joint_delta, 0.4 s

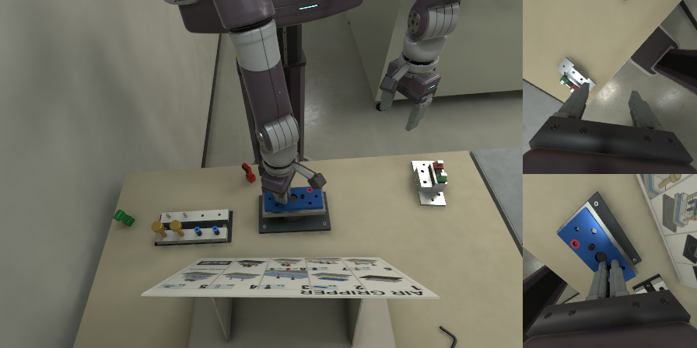R joints -20 61 29 71 0 20 142, 455 -45 91, -1 0 -100, 85 -53 -1, 9. L joints 12 39 22 120 -8 -2 109, 344 249 190, 1 0 -100, -92 -39 -1, 72. Torso joints 942. Base. Camera 837 -75 719, -59 -2 -81, 11 99 -10

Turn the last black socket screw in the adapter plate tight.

R497498502500487498761515 L500500501500500500500500 B500500500
